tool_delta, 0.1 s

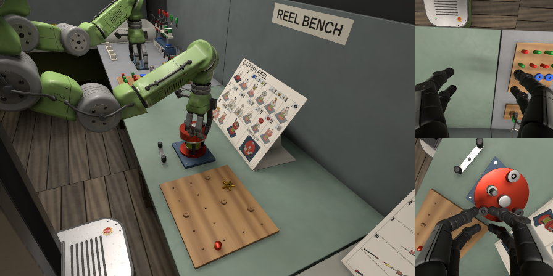R -2 459 687, 0 100 1, 42 -1 91, 16, tips 18 -16 147, 18 15 147, -18 15 146, -18 -14 146. L -299 384 1141, 0 100 0, -43 0 90, 108, tips 18 62 147, 18 -62 146, -18 -62 147, -18 62 147. Base. Camera 588, 3 57 82, 100 -6 0

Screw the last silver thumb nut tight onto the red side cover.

R500500501500500500501t500500499i500501500m500496500r500504500 L500500500t501500500i500500501m500500500r500501500 B500500500
